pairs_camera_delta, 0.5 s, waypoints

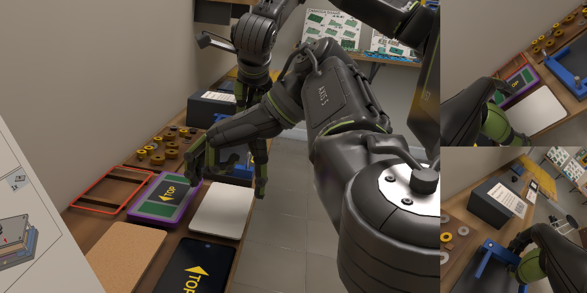R 47 -59 905, -13 92 36, 23 -33 92, 15, tips 13 31 124, 24 61 126, 6 62 125, -10 43 56, -22 41 51. L 11 56 624, -13 92 36, 97 20 -15, 84, tips 15 3 125, 23 -96 126, 7 -96 125, -10 -40 66, -21 -39 60. Base. Camera 327, 10 -93 -35

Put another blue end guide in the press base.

R: position x=+1 y=+1 z=+1 rotation rx=+1.2 ry=+0.9 rz=-0.3 grip=-15 thumb thumb_x=+2 thumb_y=+18 thumb_z=-5 index index_x=-2 index_y=-11 index_z=-4 middle middle_x=+0 middle_y=-7 middle_z=-3 ring ring_x=+0 ring_y=+0 ring_z=+0 little little_x=+0 little_y=+0 little_z=+0 | L: position x=+0 y=+0 z=+0 grip=-1 thumb thumb_x=+0 thumb_y=+0 thumb_z=+0 index index_x=+0 index_y=+0 index_z=+0 middle middle_x=+0 middle_y=+0 middle_z=+0 ring ring_x=+0 ring_y=+0 ring_z=+0 little little_x=+0 little_y=+0 little_z=+0 | base forward=+0 left=+0 turn_left=+0.0
